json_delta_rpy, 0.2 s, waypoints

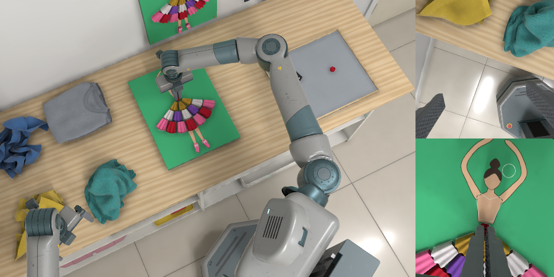R 684 -307 850, -1 0 -100, -47 -88 0, 4. L 561 323 1103, 0 0 -100, 0 -100 0, 128. Base. Camera 118 228 2479, 21 -27 -94, -81 -59 -1

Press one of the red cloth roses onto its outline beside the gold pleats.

{"right": {"position": {"x": -10.9, "y": -11.9, "z": 30.9}, "rotation": {"roll": 0.0, "pitch": 0.1, "yaw": 1.0}, "grip": 0.34}, "left": {"position": {"x": -0.4, "y": 0.0, "z": 0.5}, "rotation": {"roll": 0.0, "pitch": -0.1, "yaw": 0.0}}, "base": {"forward": 0.1, "left": 0.0, "turn_left": 0.0}}
